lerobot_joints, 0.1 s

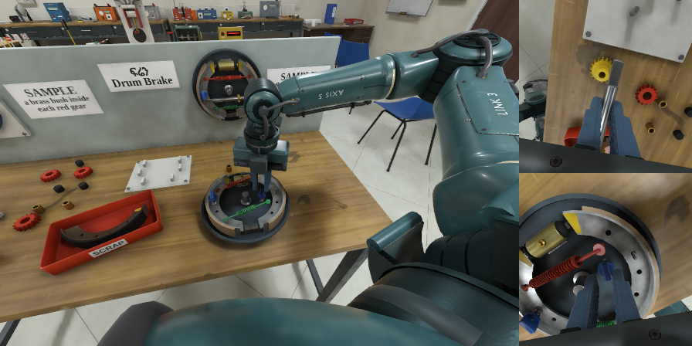R joints 111 52 -112 119 -81 80 -78, 393 -202 88, 1 0 -100, -61 -79 0, 17. L joints 104 51 -97 68 96 -97 -91, 544 392 154, 0 0 -100, 96 -30 0, 10. Torso joints 301. Base. Head -29 43. Camera 102 -40 435, 65 -35 -68, -48 -88 0
{"right_j1.pos": 111.5, "right_j2.pos": 51.6, "right_j3.pos": -111.6, "right_j4.pos": 119.2, "right_j5.pos": -80.8, "right_j6.pos": 79.6, "right_j7.pos": -78.1, "right_grip.pos": 15, "left_j1.pos": 103.6, "left_j2.pos": 51.3, "left_j3.pos": -96.5, "left_j4.pos": 68.1, "left_j5.pos": 96.4, "left_j6.pos": -97.2, "left_j7.pos": -90.6, "left_grip.pos": 9, "t1.pos": 301.3, "forward.pos": 0.0, "left.pos": 0.0, "turn_left.pos": 0.0, "pan.pos": -28.5, "tilt.pos": 42.7}

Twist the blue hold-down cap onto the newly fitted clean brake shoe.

{"right_j1.pos": 110.5, "right_j2.pos": 51.7, "right_j3.pos": -111.9, "right_j4.pos": 119.4, "right_j5.pos": -81.9, "right_j6.pos": 78.9, "right_j7.pos": -79.5, "right_grip.pos": 15, "left_j1.pos": 103.6, "left_j2.pos": 51.3, "left_j3.pos": -96.5, "left_j4.pos": 68.1, "left_j5.pos": 96.4, "left_j6.pos": -97.2, "left_j7.pos": -90.6, "left_grip.pos": 0, "t1.pos": 301.3, "forward.pos": 0.0, "left.pos": 0.0, "turn_left.pos": 0.0, "pan.pos": -28.4, "tilt.pos": 42.7}
